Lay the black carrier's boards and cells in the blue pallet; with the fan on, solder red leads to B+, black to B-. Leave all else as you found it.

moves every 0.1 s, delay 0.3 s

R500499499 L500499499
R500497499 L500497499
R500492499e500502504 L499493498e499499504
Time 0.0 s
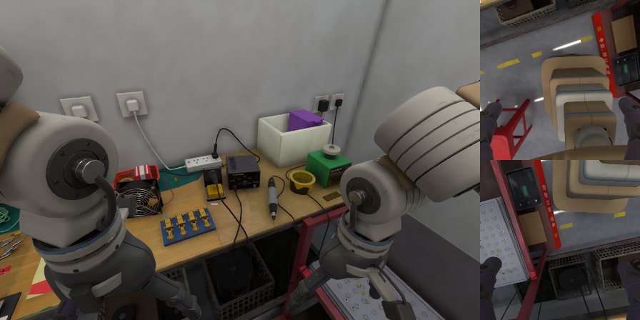C532 R540596297500600500401500486126t500426646i500574647e591509298 L467578282500600500599500514126t500575646i500426647e415495270 E492532

R499486499e501500506 L499487498e499495506
R499482499e500495506 L500482499e500490506
R500478498e500490504 L500477499e501486504
R500473498e500487502 L500473499e500483502
R500472499e500485501 L500472498e500482501
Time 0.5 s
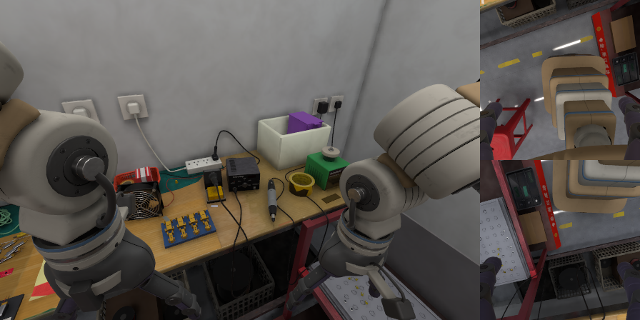C532 R540596298500600500401500486126t500426646i500574647e591512299 L467578282500600500599500514126t500575646i500426647e414498271 E492532

R499475499e499486502 L499476498e500483501
R499479499e499486502 L499480499e501483502
R500480499e499485502 L500480499e501483502
R500478498e499483501 L500478499e501483502
R499477498e499482500 L500477499e500483502
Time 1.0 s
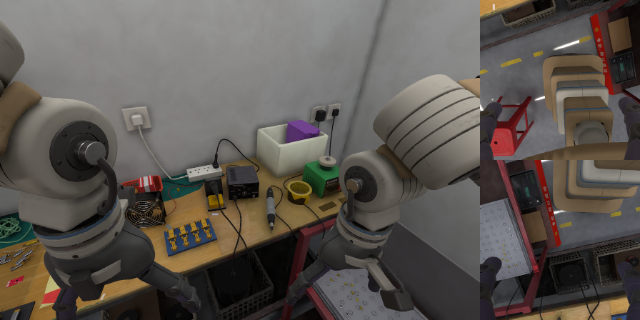C532 R540594299500600500401500486126t500426646i500574647e591516302 L467576284500600500599500514126t500575646i500426647e414500273 E492532

R499480499e499482500 L499480499e500484502
R500480499e500481500 L499480499e500483502
R500477499e500480499 L500478498e501482502
R500477499e500479499 L500477498e501482502
R500478498e499480500 L500478498e500483502
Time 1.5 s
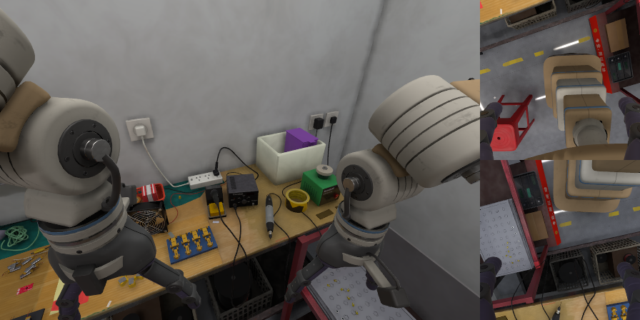C532 R540595300500600500401500486126t500426646i500574647e591518303 L467576285500600500599500514126t500575646i500426647e414502275 E492532

R499479498e499481500 L499479499e500483503
R499479499e499480500 L499479499e500483502
R500479499e500480500 L500479499e500482501
R500481498e500482501 L500481498e500483502
R500486498e499486502 L500487498e500487503
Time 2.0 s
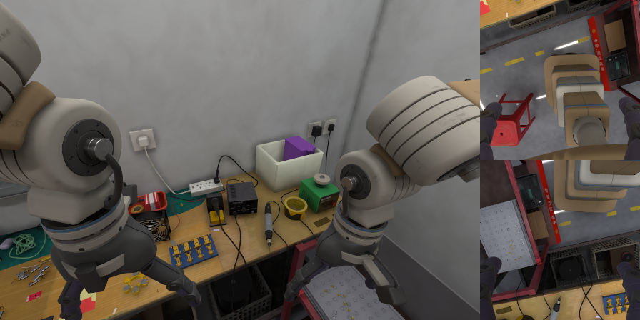C532 R540595301500600500401500486126t500426646i500574647e591518303 L467576285500600500599500514126t500575646i500426647e414503277 E492532

R499492499 L499493499e500493502
hold
hold
L500498498
hold
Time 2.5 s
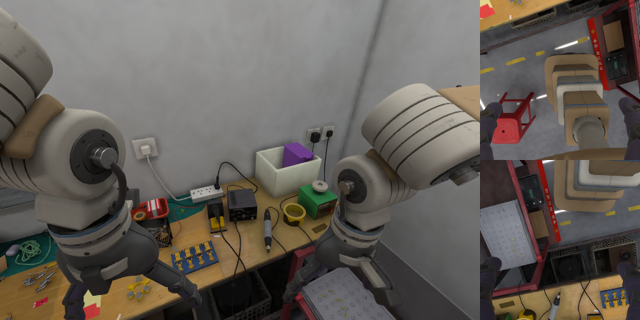C532 R539597301500600500401500486126t500426646i500574647e591518304 L467578286500600500599500514126t500575646i500426647e414504278 E492532

hold
E510505
E535518
E568535
E598551
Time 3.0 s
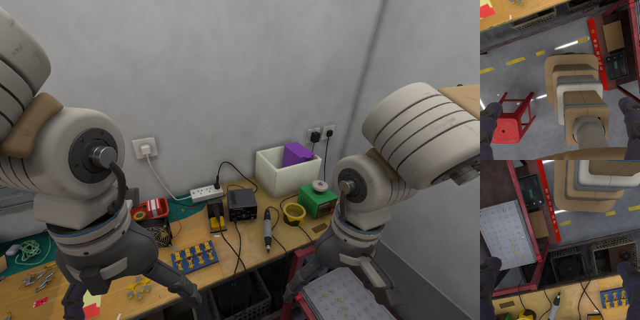C532 R540596301500600500401500487126t500426646i500574647e591518303 L467578286500600500599500513126t500575646i500426647e415504278 E492532

E614559
E612558
E592548
E558531
hold
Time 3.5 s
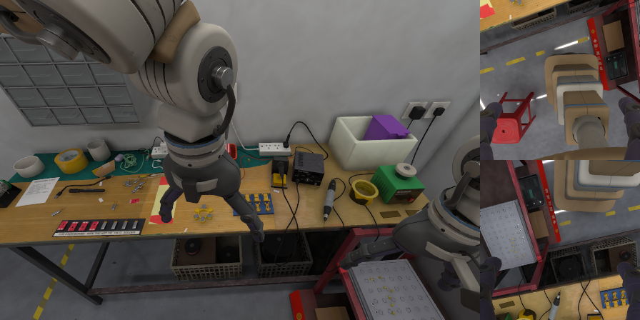C544 R566592281500600500404500528126t500426646i500574647e614514262 L493573296500600500596500472126t500575646i500426647e442499311 E516544

R499499499
hold
hold
hold
hold
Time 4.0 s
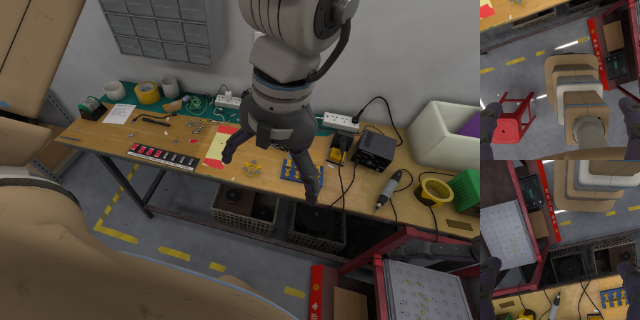C552 R577589264500600500414500552126t500426646i500574647e618511233 L511571298500600500586500448126t500575646i500426647e465496325 E531552

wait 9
R499507499500505500500t500505500i500494500e500501501 L491502505e490498503
R500518499500511500500t500512500i500488500e500503502 L483506511e479496505
R500528500500518500500e499506505 L474509517e468494506
R501536501500524500500t500510499i500490499e499509508 L467512521e461492505
R502540501501527500500t500507500i500489500e499515510 L464513524e458494503
R503543500501528499500t500506500i500489500 L463514525e459502506
R503542500501528500500t500505500i500488500 L464513524e462510508
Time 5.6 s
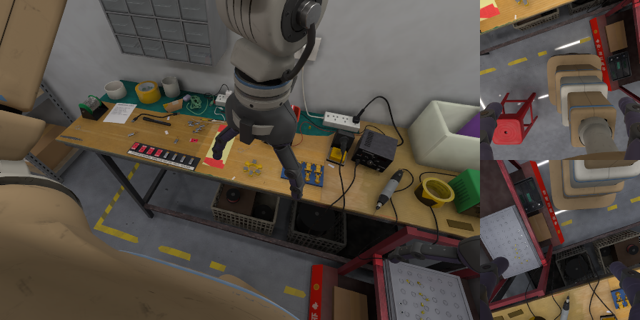C552 R578597264500600499424500565111t500436646i500563647e618512234 L505573303500600500586500448126t500575646i500426647e457495326 E531552

R503543500501529500500t500506500i500489499 L464513525e462508504
R502541500500528500500t500507500i500488494 L465513524e464509502
R502538499500526500500t500508500i500488489 L466512522e467513503
R502530499501521500500t500508499i500487485e501529501 L473510517
R502519499501514499500t500508496i500489489e501523499 L482506511
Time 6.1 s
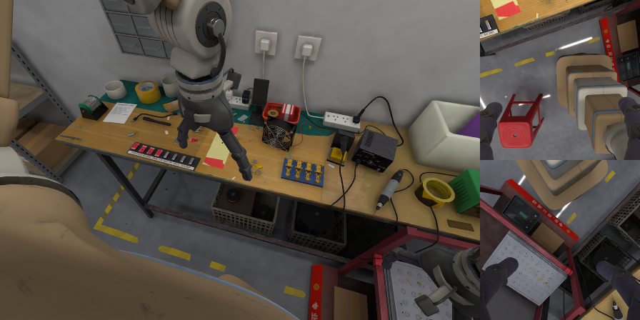C552 R580623264500600499471501596083t500446646i500546646e619529240 L484582317500600500586499448126t500575646i500426647e430497329 E531552

R501510499t500508493i500490494e501513499 L491503505
R500502499501502500500t500508490i500490498e500502500
Rt500512487i500488499
Rt500511491i500494500
Rt500509495i500495500
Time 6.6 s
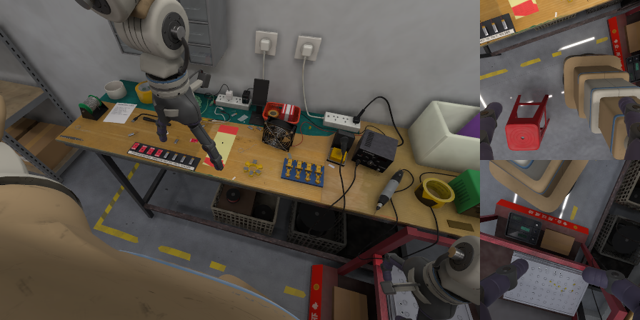C552 R581635265500600499499501600054t500458643i500529631e619539240 L473587325500600500586500448126t500575646i500426647e422501330 E531552

R500499499t500506498
Rt500505499i500498500 L500497498
Rt500504500
Rt500505499i500497498 L500497498
Rt500510496i500487493 L500498498
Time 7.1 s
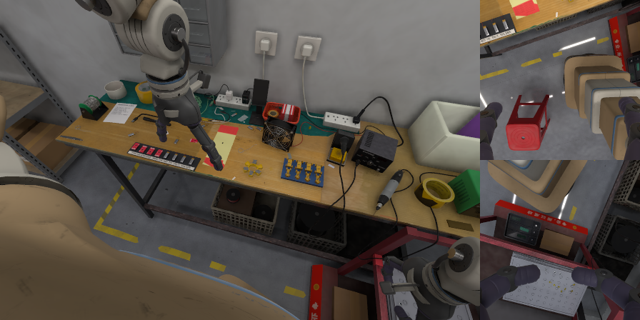C552 R581635265500600500499500600029t500473630i500519631e619539241 L473587325500600500586500448126t500575646i500426647e422501330 E531552

Rt500505500i500499500
Rt500502499i500497499
Rt500499503i500507504 B501502505
Rt500500501 B503509519
B506518536
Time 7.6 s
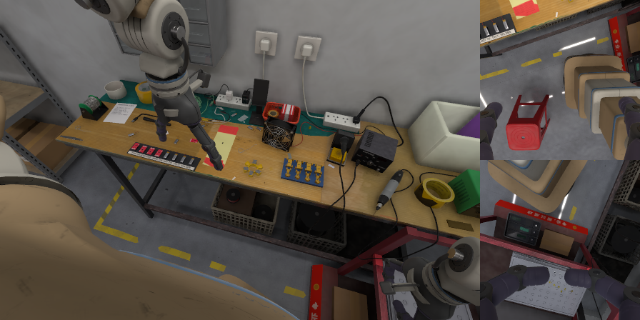C552 R581635265500600500499500600011t500483628i500511627e619539240 L473586325500600500586500448126t500575646i500426647e422501330 E531552

B508524549
B509526554
B509524552
B507518539
B504510521
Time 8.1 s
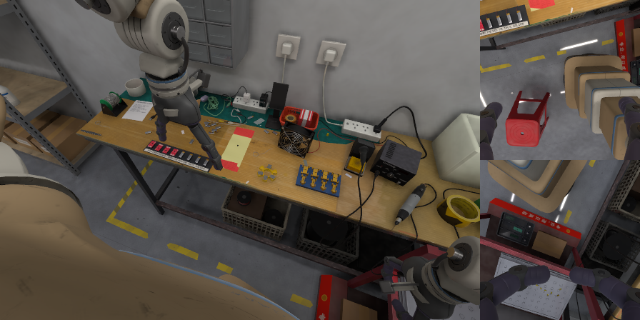C552 R580635265500600500499500600019t500482630i500517631e618539241 L473586325500600500586500448126t500575646i500426647e421501330 E531552

B503506513
B506510522
B511517539
B514523552
B515524555
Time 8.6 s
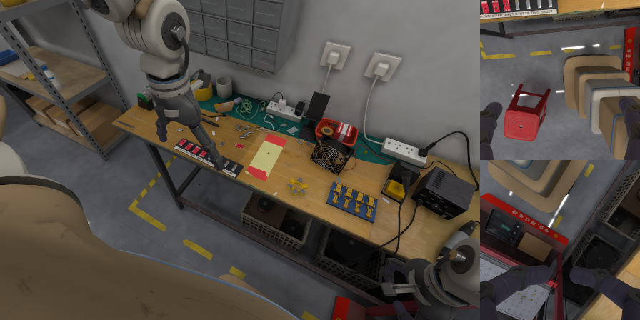C552 R581635264500600500499500600019t500482630i500518631e620539240 L474586324500600500586500448126t500575646i500426647e423501329 E531552

B513521548
B509515534
B505507518
B505505514
B510510526
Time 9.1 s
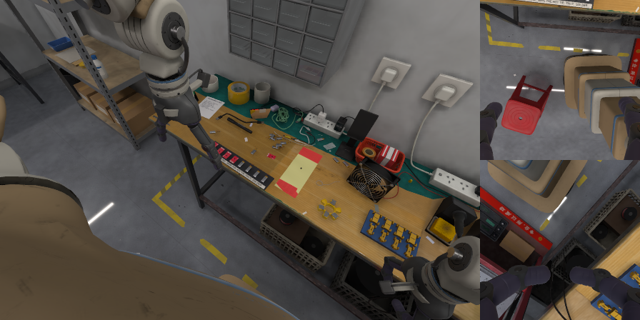C552 R581635264500600499499501600019t500482630i500518631e620539239 L474587324500600500586500448126t500575646i500426647e423501328 E531552

B515516542
B518519553
B519519554
B516516545
B511511530
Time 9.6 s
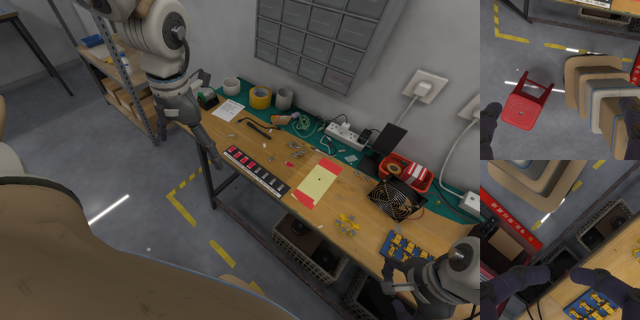C552 R580636266500600500499500600019t500482630i500518631e618539242 L473586325500600500586501448126t500575646i500426647e421501331 E531552

B505505515
B506505515
B513509530
B520513546
B523516554
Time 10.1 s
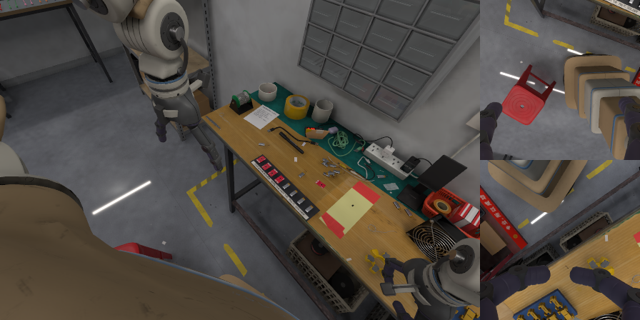C552 R581635264500600500499500600019t500482630i500518631e620539239 L474586324500600500586500448126t500575646i500426647e423501328 E531552

B522516553
B518513544
B511507526
B506503513
B509503519
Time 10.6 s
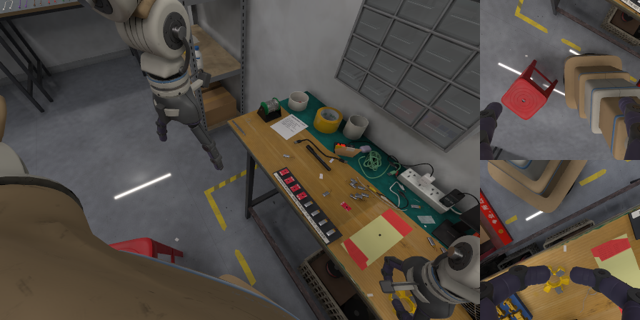C552 R581635265500600500499500600019t500482630i500518631e619539240 L474587324500600500586500448126t500575646i500426647e422501329 E531552

B517507535
B524510549
B527511555
B525510551
B518507538
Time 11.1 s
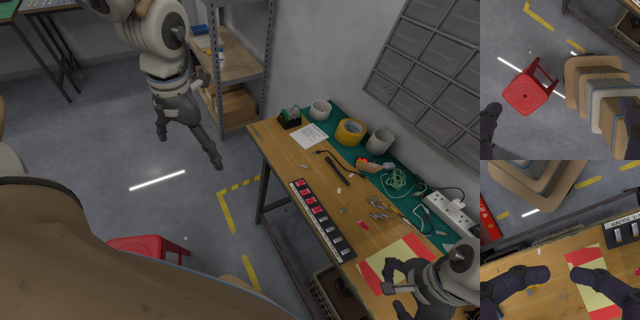C552 R581635266500600501499499600019t500482630i500518631e619539243 L474586325500600501586501448126t500575646i500426647e422501332 E531552

B510504521
B506502513
B512502523
B520503539
B526504551
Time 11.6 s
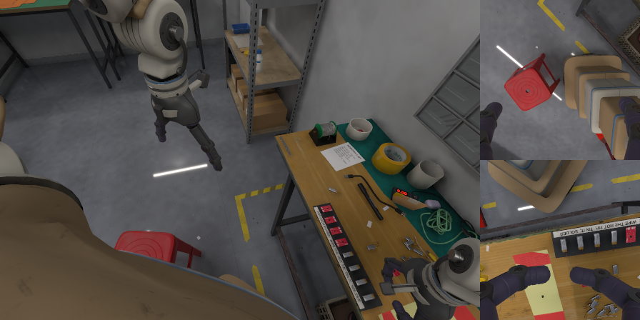C552 R580635264500600500499500600019t500482630i500518631e619538239 L473587324500600500586500448126t500575646i500426647e422501328 E531552

B528505554
B525504548
B518503535
B507501516
hold
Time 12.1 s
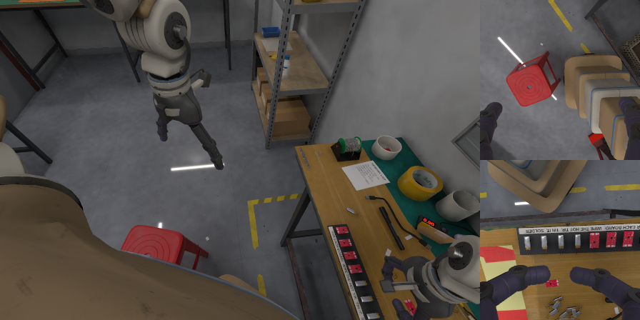C552 R581636265500600500499500600019t500482630i500518631e619539240 L474587325500600500586500448126t500575646i500426647e422501329 E531552

hold
hold
hold
hold
hold
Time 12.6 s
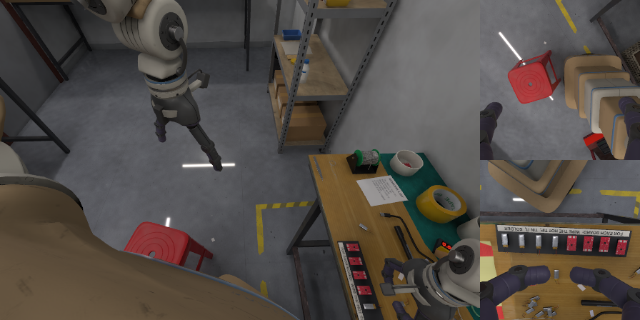C552 R581635264500600500499500600019t500482630i500518631e620539241 L473586324500600500586500448126t500575646i500426647e422501330 E531552

hold
hold
hold
E499500
E486499
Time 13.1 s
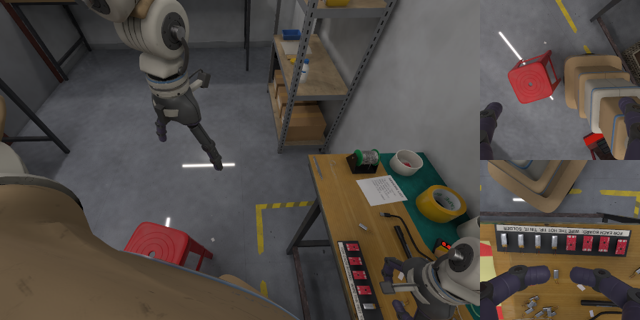C552 R581635265500600500499500600019t500482630i500518631e619539240 L473586324500600500586500448126t500575646i500426647e422501329 E531552

E462499
E431498
E400498
E374497
E355497
E342496
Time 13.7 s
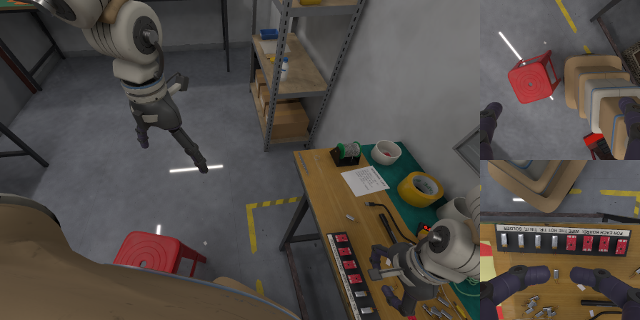C552 R575635275500600500486500599019t500482630i500518631e617539256 L461586320500600500592500460126t500575646i500426647e410501318 E524552

E339496
E348496
E363497
E386498
E416498
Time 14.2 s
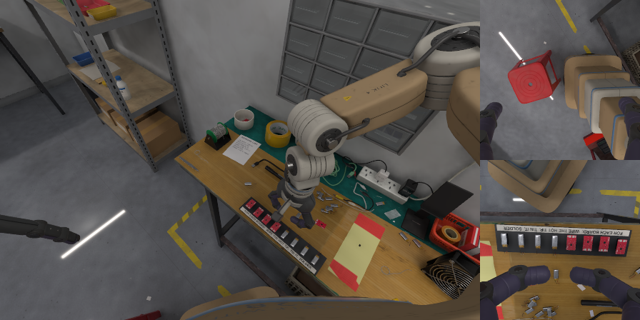C551 R525636314500600500422500562019t500482630i500518631e568539329 L411587269500600500594500534126t500575646i500426647e375501232 E480551

E451499
hold
hold
hold
hold
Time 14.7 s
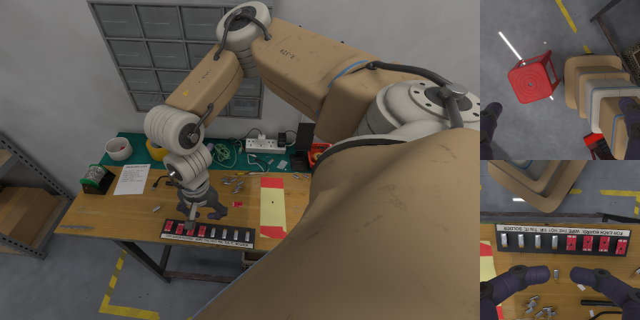C550 R475636314500600500400500509019t500482630i500518631e503539350 L405587213500600500560500580126t500575646i500426647e395502162 E447550

hold
hold
R494507500
R487516501
R479525503
R472531503
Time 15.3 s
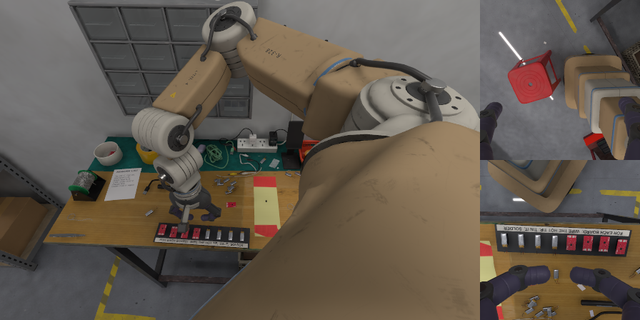C550 R472636313500600500400500506019t500482630i500518631e499539350 L406587210500600500557500582126t500575646i500426647e397502160 E445550

R468532503
R467529503
R466522504500499501500
R465517504
R466513504
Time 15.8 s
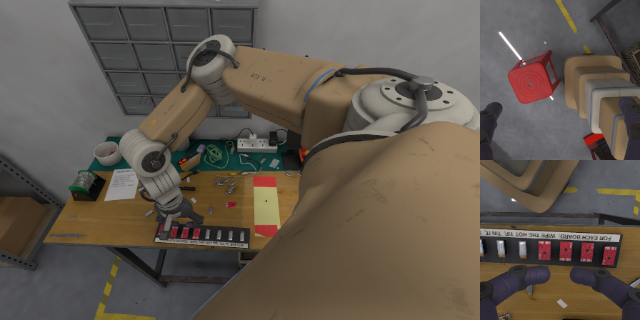C550 R458652315501600500400501506019t500482630i500518631e492549344 L406587210500600500557500582126t500575646i500426647e398502159 E445550

R469512503
R479512502
R491512501
R498507501
hold
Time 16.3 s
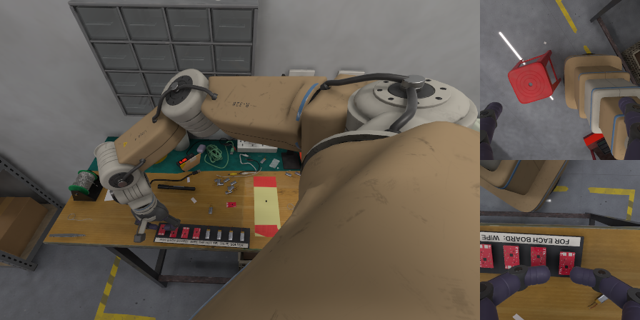C550 R440661317501600499400501505019t500482630i500518631e482557330 L406587210500600500557500582126t500575646i500426647e398502160 E445550

R501499500
hold
hold
hold
hold
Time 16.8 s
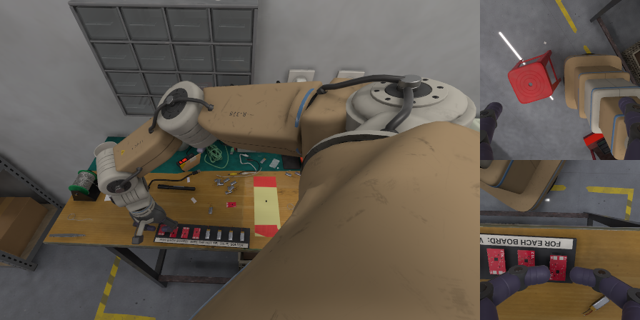C550 R439664317500600500400500505019t500482630i500518631e481560326 L406587210500600500557500582126t500575646i500426647e398502160 E445550

R503497500
hold
hold
R502498501
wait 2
R510492499e503492509
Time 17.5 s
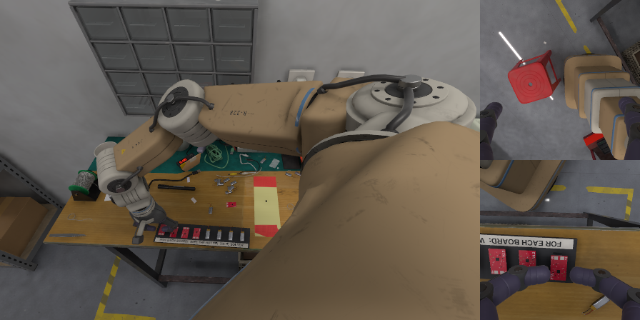C550 R439664317500600500400500505019t500482630i500518631e481560326 L406587210500600500557500582126t500575646i500426647e398502160 E445550

R519484498e508485520
R529476498e515481528
R535470498e519479530
R539466498
R540467497
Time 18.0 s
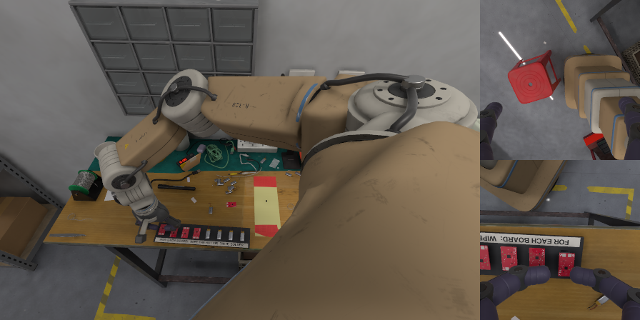C550 R443660317500600500400500505019t500482630i500518631e483556331 L406587210500600500557500582126t500575646i500426647e398502160 E445550

R539467497
R537468497
R530475498
R521482498
R511491499
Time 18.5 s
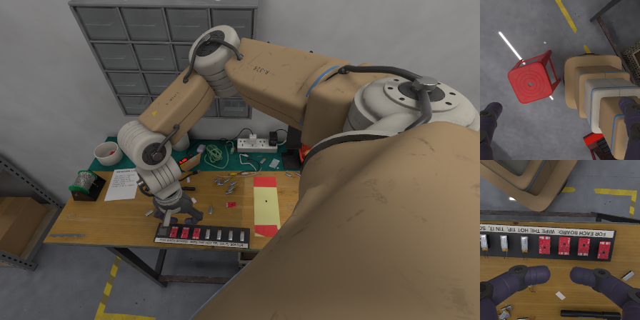C550 R462644315499600500400499505019t500482630i500518631e495545346 L406587210500600500557500582126t500575646i500426647e397502159 E445550

hold
hold
hold
hold
hold
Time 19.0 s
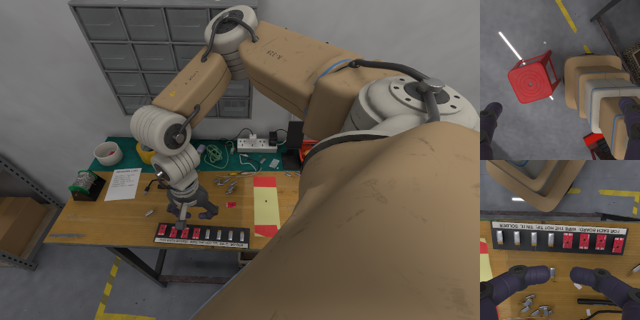C550 R471636315500600500400500505019t500482630i500518631e500541351 L406587210500600500557500582126t500575646i500426647e397502160 E445550

R501499499
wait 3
R495507500
R488516500e490507493
R481525501e486513489
R474531502
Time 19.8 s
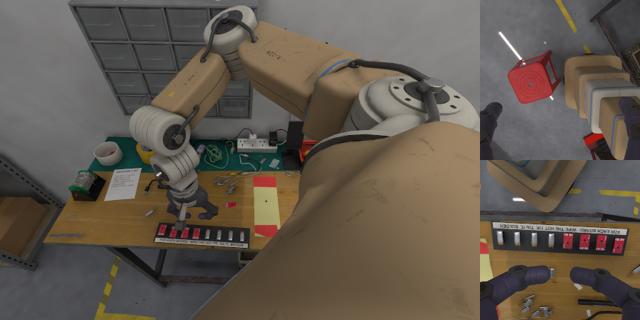C550 R471636314500600500400500505019t500482630i500518631e500541350 L406587210500600500557500582126t500575646i500426647e397502160 E445550

R471531502
R469529502
R467523502
R467516503
R468512502
